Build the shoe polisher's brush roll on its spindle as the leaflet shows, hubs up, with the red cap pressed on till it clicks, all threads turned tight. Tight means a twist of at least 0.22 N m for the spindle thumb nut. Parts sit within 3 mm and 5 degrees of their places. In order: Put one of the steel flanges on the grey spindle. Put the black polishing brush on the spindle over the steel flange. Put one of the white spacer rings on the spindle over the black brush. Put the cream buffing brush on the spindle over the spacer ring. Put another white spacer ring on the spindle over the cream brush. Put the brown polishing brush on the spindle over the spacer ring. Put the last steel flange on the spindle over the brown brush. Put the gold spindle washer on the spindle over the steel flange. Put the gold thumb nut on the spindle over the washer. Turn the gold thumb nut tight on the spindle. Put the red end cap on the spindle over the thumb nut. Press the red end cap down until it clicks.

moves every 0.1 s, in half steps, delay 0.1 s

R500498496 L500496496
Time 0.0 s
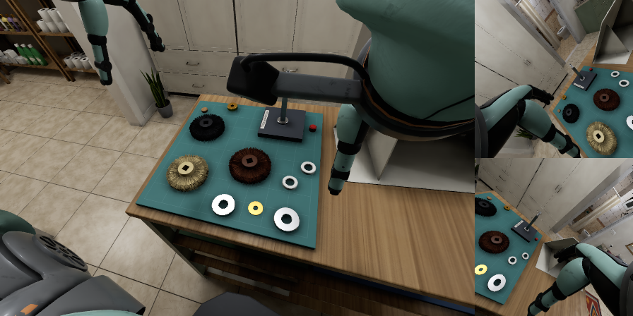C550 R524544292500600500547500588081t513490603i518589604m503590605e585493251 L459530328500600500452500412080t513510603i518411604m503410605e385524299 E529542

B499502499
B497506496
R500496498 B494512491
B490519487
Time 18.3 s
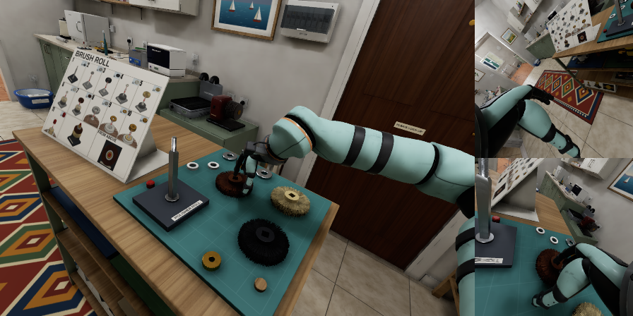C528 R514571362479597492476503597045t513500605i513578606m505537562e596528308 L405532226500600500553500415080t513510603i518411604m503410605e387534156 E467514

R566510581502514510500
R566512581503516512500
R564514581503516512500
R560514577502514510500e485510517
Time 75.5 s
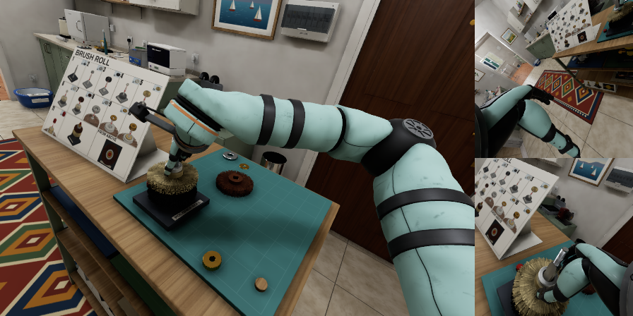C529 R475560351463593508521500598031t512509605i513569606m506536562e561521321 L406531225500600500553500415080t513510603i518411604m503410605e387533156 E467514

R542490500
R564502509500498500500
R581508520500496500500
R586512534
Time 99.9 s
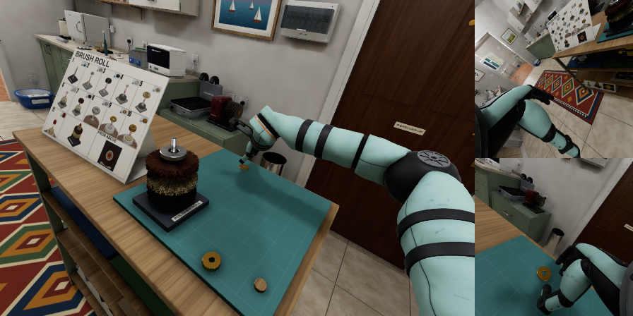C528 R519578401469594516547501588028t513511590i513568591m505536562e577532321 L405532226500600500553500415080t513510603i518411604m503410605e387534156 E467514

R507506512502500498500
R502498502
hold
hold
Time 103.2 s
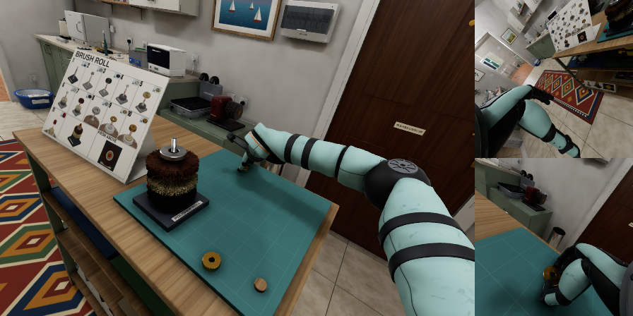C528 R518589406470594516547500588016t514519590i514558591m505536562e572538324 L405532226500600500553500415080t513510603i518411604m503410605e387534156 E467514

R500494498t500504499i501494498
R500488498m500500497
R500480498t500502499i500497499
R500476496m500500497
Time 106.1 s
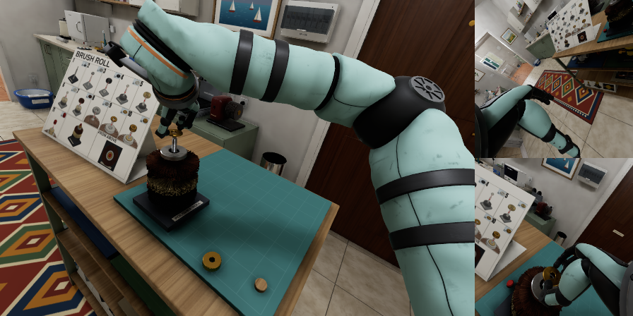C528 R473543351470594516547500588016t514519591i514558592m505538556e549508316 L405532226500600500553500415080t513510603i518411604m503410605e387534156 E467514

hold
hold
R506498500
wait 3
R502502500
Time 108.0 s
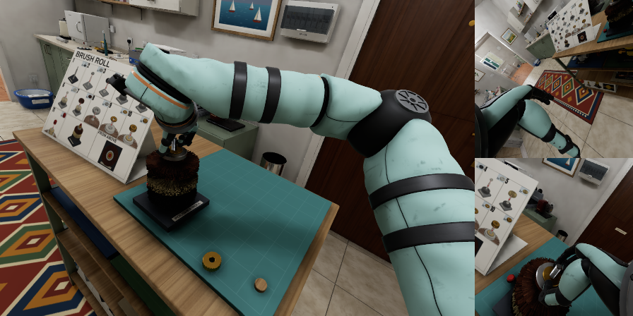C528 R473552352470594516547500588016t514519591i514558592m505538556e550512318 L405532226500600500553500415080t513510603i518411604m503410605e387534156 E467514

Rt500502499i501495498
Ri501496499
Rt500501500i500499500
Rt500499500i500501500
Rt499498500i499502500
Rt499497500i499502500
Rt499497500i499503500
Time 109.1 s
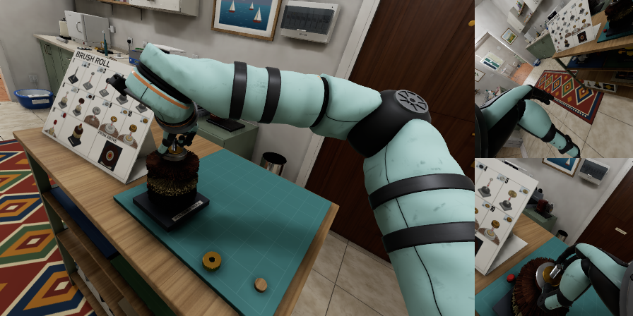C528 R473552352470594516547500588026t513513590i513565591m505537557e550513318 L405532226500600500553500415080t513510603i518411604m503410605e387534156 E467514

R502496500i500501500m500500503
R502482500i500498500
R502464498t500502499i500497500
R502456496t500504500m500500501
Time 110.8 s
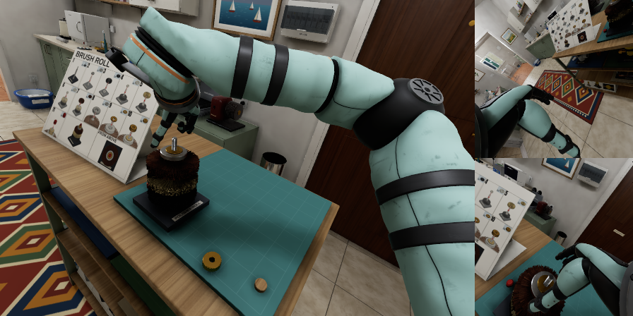C528 R473544352470594516547500588059t514491604i513589604m505536562e550509316 L405532226500600500553500415080t513510603i518411604m503410605e387534156 E467514

hold
R504498498t499505501i500497501
R511504485498504498500t499511501i500492501
R521510471496510496500t500516501i500489501
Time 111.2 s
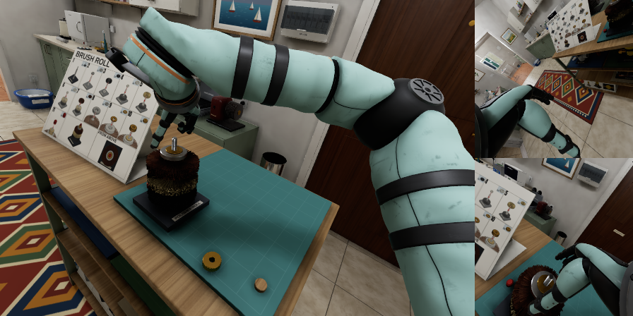C528 R474544351470594516548500588057t513493604i513587604m505536562e550509316 L405532226500600500553500415080t513510603i518411604m503410605e387534156 E467514

R532516453494514494500t500513500i500488500
R541524438490518492500t500501500i500498500
R545534434487522489500t500506500i500492500m500500499
R547542434487524487500t500503500i500496500m501500500
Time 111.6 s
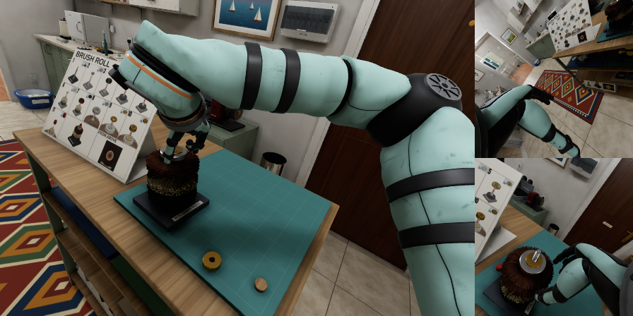C528 R481549340476596514558502582039t513505605i513577605m505536562e552507315 L405532226500600500553500415080t513510603i518411604m503410605e387534156 E467514

R547552438487526487500i500495500m500500501
R547558440485526487500t500502500i500497500m500500501
R544562444485526487500t500507500i500493500m500500498
R542564444485526487500t499500500i500498500m500500499
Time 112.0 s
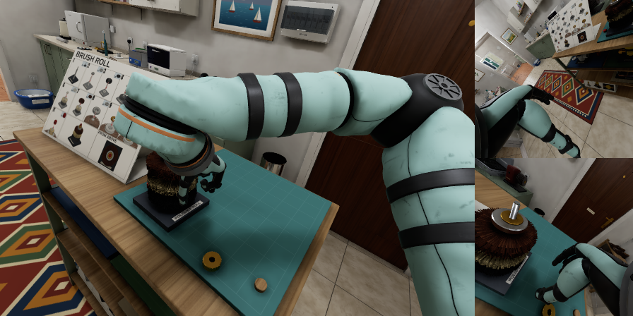C528 R492562328488599509572502569032t513509605i513570605m505536563e553507315 L405532226500600500553500415080t513510603i518411604m503410605e387534156 E467514

R538560448485526489500i500501500
R532552453487522489500t500497500m500500501e487536521
R522540465492516490500e487530517
R513526477494510494500e490514508
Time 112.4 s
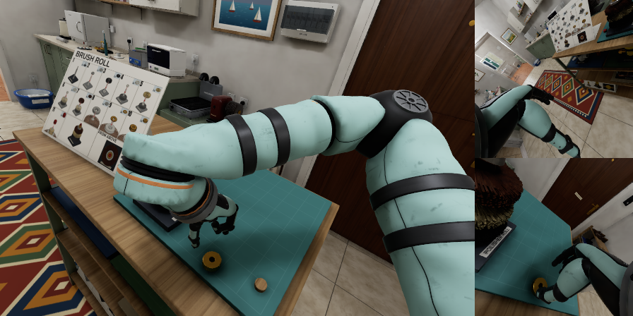C528 R500574317498600502583500555031t512509605i513569605m505536562e551512318 L405532225500600500553500415080t513510603i518411604m503410605e387534156 E467514

R507510488496506498500
hold
hold
hold
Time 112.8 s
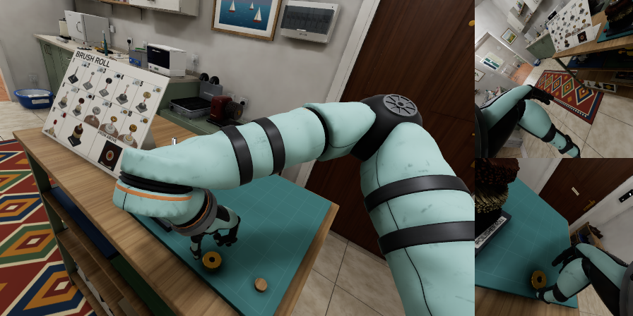C528 R501577315500600501585500552031t513509605i513570605m505536562e549514319 L405532226500600500553500415080t513510603i518411604m503410605e387534156 E467514

R502512500
R504526500
R504530500
R502528500
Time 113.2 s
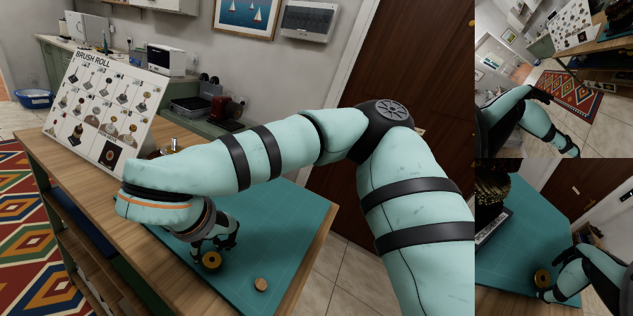C528 R501581315500600500585500552031t513509605i513570605m505536562e549516320 L405532226500600500553500415080t513510603i518411604m503410605e387534156 E467514

R502522498
R502514498
R502506498
hold
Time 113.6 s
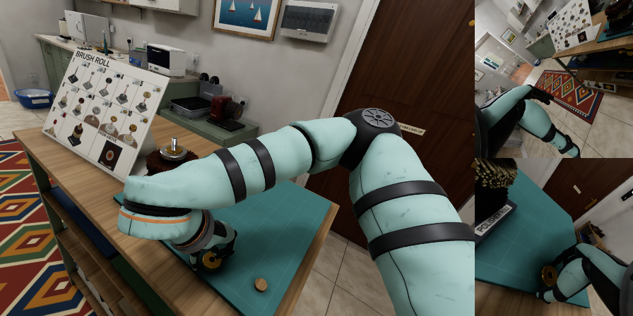C528 R501586315500600500585500552031t513509605i513570605m505536562e548520322 L405532226500600500553500415080t513510603i518411604m503410605e387534156 E467514

hold
Rt500503500i500497500
Rt500505500i500495500
Rt500505500i500495500
Rt500504500i500495500
Rt500504500i500495500
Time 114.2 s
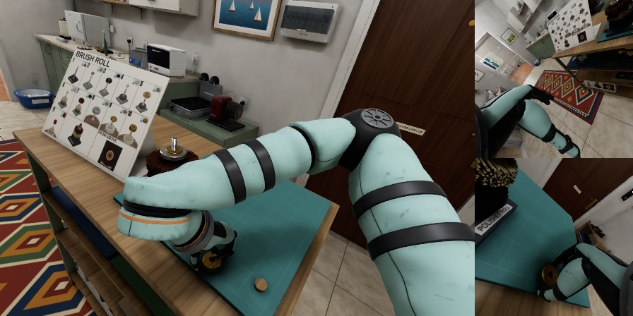C528 R501586315500600500585500552026t513513605i513565605m505536562e548520322 L405532226500600500553500415080t513510603i518411604m503410605e387534156 E467514

Rt500504500i500495500
Rt500504500i500495500
Rt500505500i499500500
R502498500t500505500i500501500
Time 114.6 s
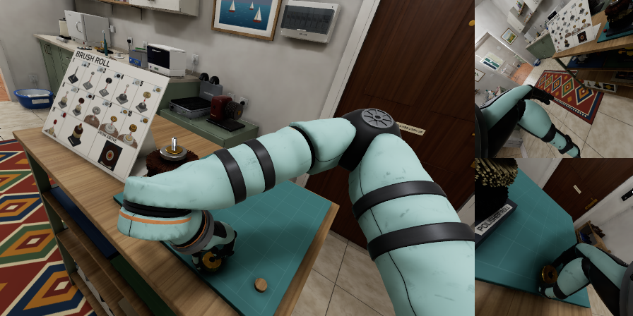C528 R501586315500600500585500552019t513517605i513561605m505536562e548520322 L405532226500600500553500415080t513510603i518411604m503410605e387534156 E467514

Rt500504499i501495499
Rt500508498i501488498m500500498
Rt501512497i502484496m500500497
R502494500500498500500
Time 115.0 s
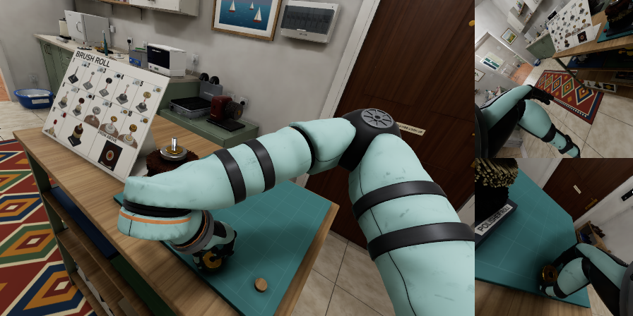C528 R501586315500600500585500552017t513519605i513560605m505536562e548520322 L405532226500600500553500415080t513510603i518411604m503410605e387534156 E467514

R502482500500496500500t501514497i502486497m500500497
R500468502500492500500
R492454508500482500500m500500497
R485440517500472500500
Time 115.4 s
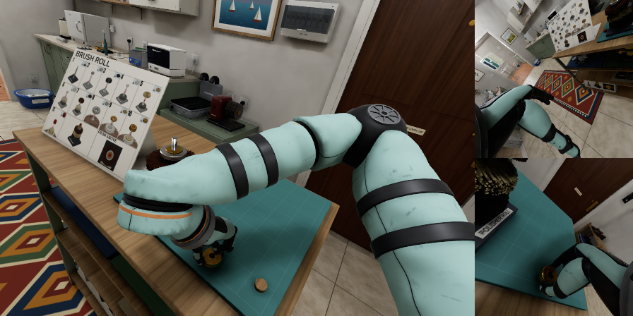C528 R501582315500600500583500555016t513519605i513558605m505537558e549517320 L405532226500600500553500415080t513510603i518411604m503410605e387534156 E467514

R481430523500466500500
R479424527500464500500m500500498
R481420527500462500500
R483418527502462500500
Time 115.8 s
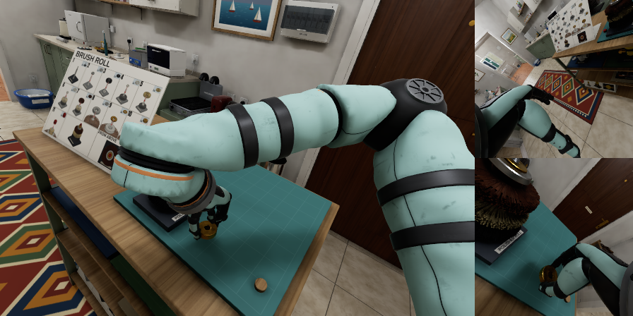C528 R496568320500600499568500574016t513519605i513558605m505537556e551507315 L405532226500600500553500415080t513510603i518411604m503410605e387534156 E467514

R483420529502464500500m500501498
R480420535500464502500e513484485
R474426543500462502500
R470436551502462500500
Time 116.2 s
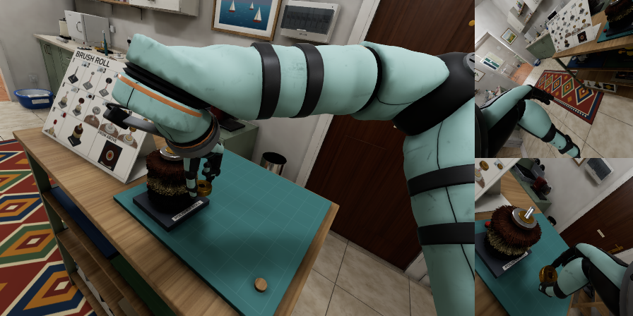C528 R491551327500600499544501590016t513519605i513558605m505537553e555501310 L405532226500600500553500415080t513510603i518411604m503410605e387534156 E467514

R463448560502462500500
R457460566502464502500
R457474568502466502500
R459486564502468502500
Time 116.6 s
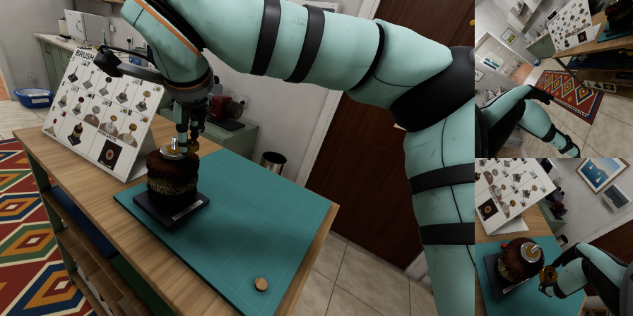C528 R482539340500600499517501598017t513519605i513558605m505538553e553500310 L405531225500600500553500415080t513510603i518411604m503410605e387533156 E467514

R468496549500474502500
R479500531500482502500
R491500514502492502500
hold
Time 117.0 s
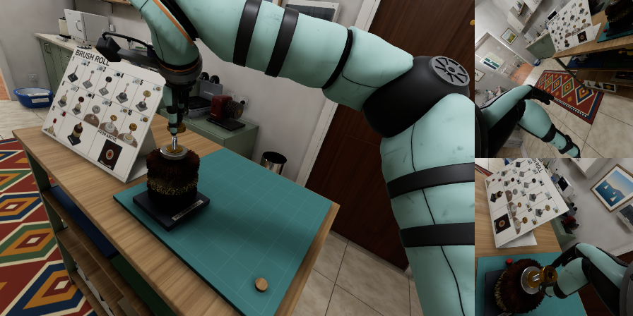C529 R474537350501600499498501600017t513519605i513558606m505538553e549503312 L406531225500600500553500415080t513510603i518411604m503410605e387533156 E467514

hold
hold
R502506498
R502512498
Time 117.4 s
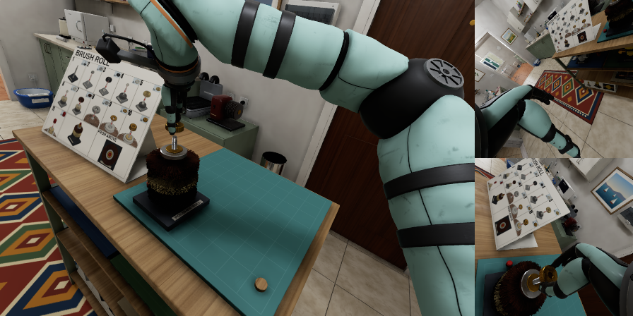C528 R474538351500600500497500600017t513519605i513558606m505538553e548504312 L406531225500600500553500415080t513510603i518411604m503410605e387533156 E467514

R504514500
R504514500
R504518498
R502522498
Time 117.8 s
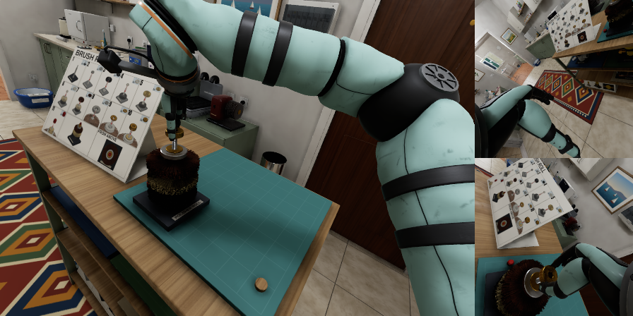C528 R474541351500600500497500600017t513519605i513558606m505538553e549505313 L406531225500600500553500415080t513510603i518411604m503410605e387533156 E467514

R502518500
R502512500500506500500
R504506498500542500500
R502500498500580500500
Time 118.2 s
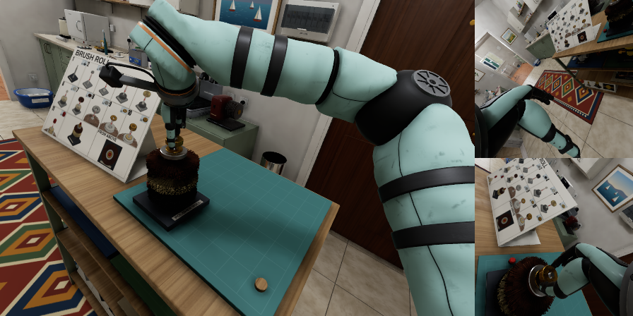C528 R474546351500600500499500600017t513519605i513558605m505538553e549507314 L405531225500600500553500415080t513510603i518411604m503410605e387533156 E467514

R500498500500598500500
R502498498500602500500
R504498498500602498500
R502498498500594498500
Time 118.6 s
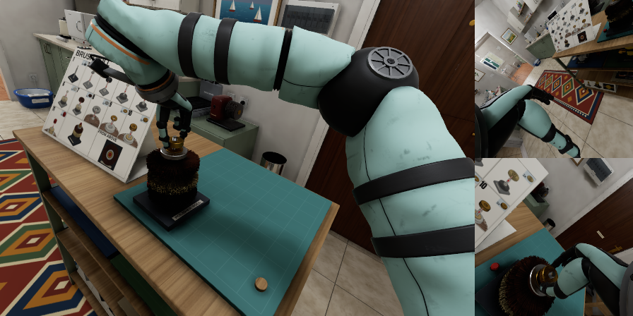C528 R474546351500600499562501578016t512519605i513558606m505538553e531503309 L405532225500600500553500415080t513510603i518411604m503410605e387533156 E467514

R502498498502558500500
R502498498t504514496
hold
R504498498500500500500
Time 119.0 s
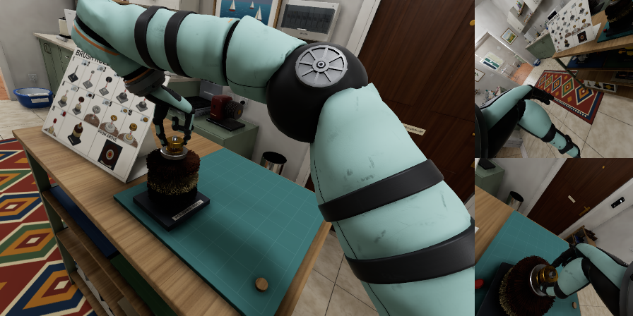C528 R474546351500600500590500544016t512520604i513559606m505538553e519505304 L406531225500600500553500415080t513510603i518411604m503410605e387533156 E467514

Rt502510498i501489497
R502498500t500503499i500496499
Rt499499500i500501500
Rt499499500i500501500
Rt500498500i501501500
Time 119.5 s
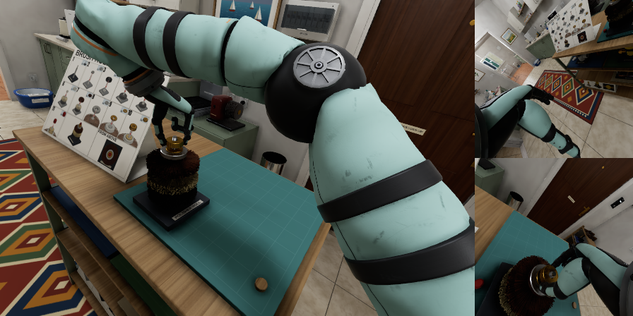C528 R474546351500600500590500544018t513518604i513560606m505538553e518505304 L406531225500600500553500415080t513510603i518411604m503410605e387533156 E467514

Rt500498500i500502500
Rt500495500i500506500m500500501
Rt500491500i500510500m500499505
Ri500507500m500500505
Rm500500505
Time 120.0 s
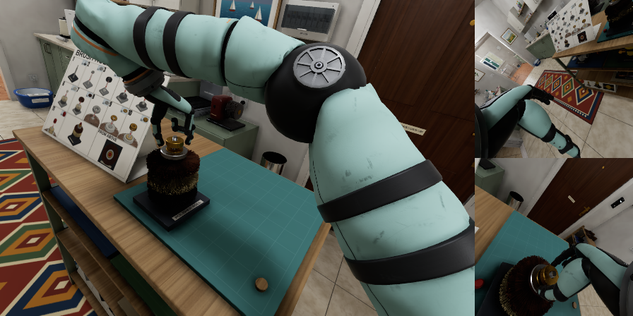C528 R474546351500600500590500544029t512512604i513569606m505537556e518505304 L406531225500600500553500415080t513510603i518411604m503410605e387533156 E467514

Rm500500505
hold
R502498498502500498500
R498500490505494488500
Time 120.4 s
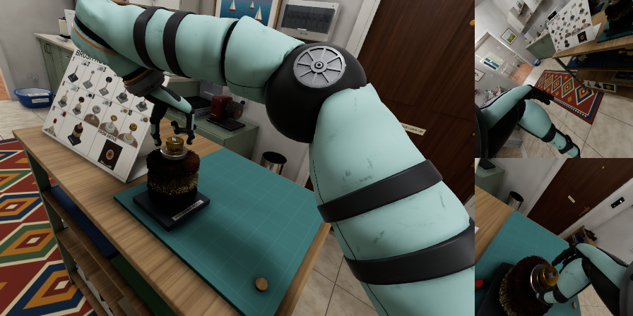C528 R474546351500600500590500544033t512508604i513570606m505537561e518505304 L406531225500600500553500415080t513510603i518411604m503410605e387533156 E467514

R493502484511486475500m500500501
R491504478517482469500
R491506472517482471500e477500485
R490504464509484484500
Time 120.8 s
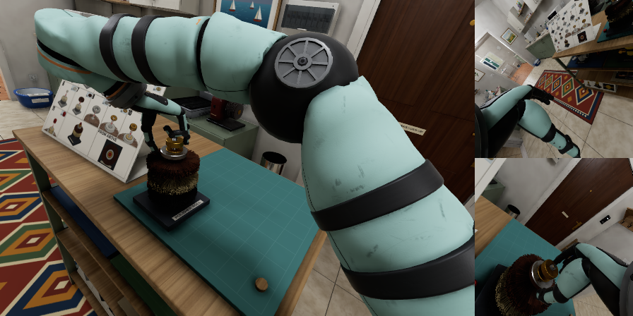C528 R472547348518598511583479552034t512508604i513572606m505537562e514504300 L406532225500600500553500415080t513510603i518411604m503410605e387533156 E467514

R486500461504484496500
R473498469500482500500i500495500
R461498486498482500500i500493500
R464498512498482500500i502492500
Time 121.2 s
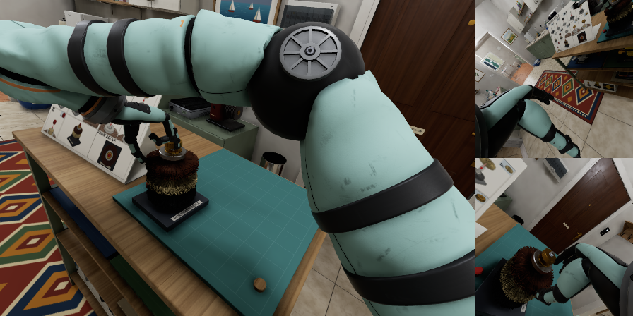C528 R468548341520597517575474561035t512508604i510574605m505537563e513502299 L405532226500600500553500415080t513510603i518411604m503410605e387534156 E467514

R476500535500482500500
R502500542500482500500
R528498535500482502500i500502500
R545496516500482502500i500503500
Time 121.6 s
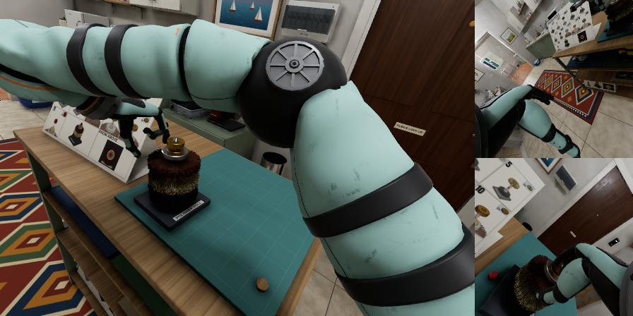C528 R465548348519596519566474570031t512508604i513567605m505537563e512505299 L406532226500600500553500415080t513510603i518411604m503410605e388533156 E467514

R550496496500482502500i499505500
R545496476500482502500i498506500
R534494460500484500500
R512494453500484500500i498498500
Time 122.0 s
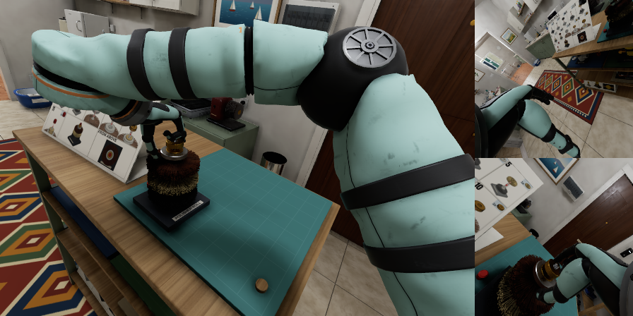C528 R473549347515597522555474579035t512508604i513575605m505537563e525501304 L406532225500600500552500415080t513510603i518411604m503410605e387533155 E467514

R490496456498484500500i499496500
R473500471498484500500i500495500
R461498490498484500500i501493500
R465498516500482500500i502494501e482520511
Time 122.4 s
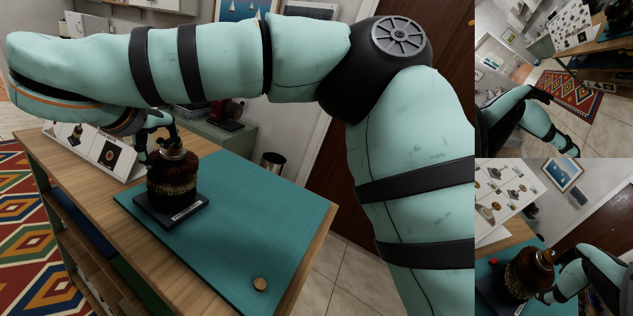C528 R470548339512597523545474585035t512508604i510573605m505537563e528498304 L405532226500600500553500415080t513510603i518411604m503410605e387534156 E467514

R478502537500482500500i502498501e497524520
R504500542498482500500e521518523
R530496535500482502500i501503500
R545496518500482502500i500503500
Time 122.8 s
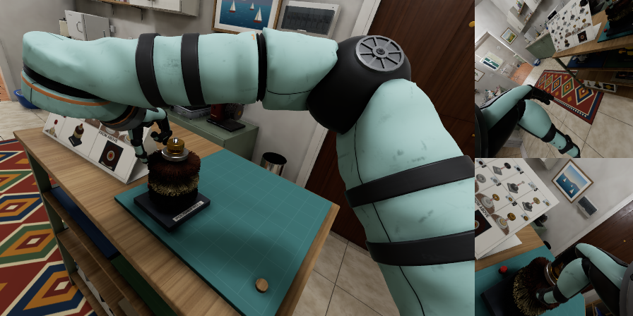C528 R467549346509597524533474591031t512508604i513566606m505537563e529502307 L406532226500600500553500415080t513510603i518411604m503410605e388534156 E467514

R550498502500484500500i499506499
R547496480500484500500
R536494464500484500500
R516496455500484500500i498496500
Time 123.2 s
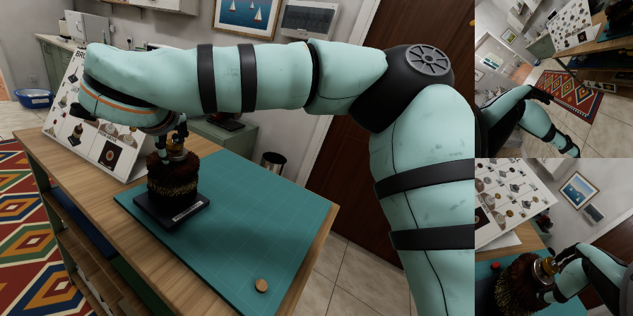C528 R476549345506597526521474594035t512508604i513575605m505537563e542501310 L406532225500600500552500415080t513510603i518411604m503410605e387534155 E467514

R492496456500484500500i499494500
R471498471498484500500i500494501
R460500492498482500500i501495501
R465500518500482500500i502498501
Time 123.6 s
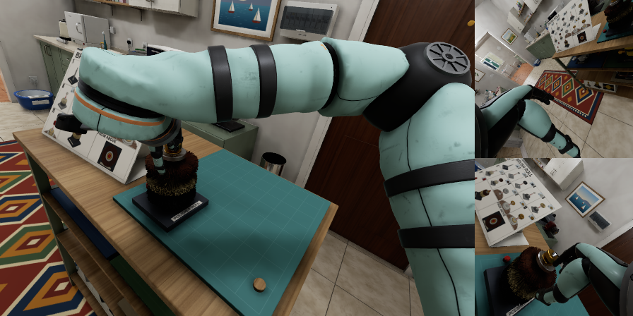C528 R473549339502597526509474596032t512508604i511568605m505537563e544500310 L405532226500600500553500415080t513510603i518411604m503410605e386534156 E467514

R480500537500482500500
R506498540500482500500i501503500
R528496537500482500500i500504500
R543496522500482502500i499505500
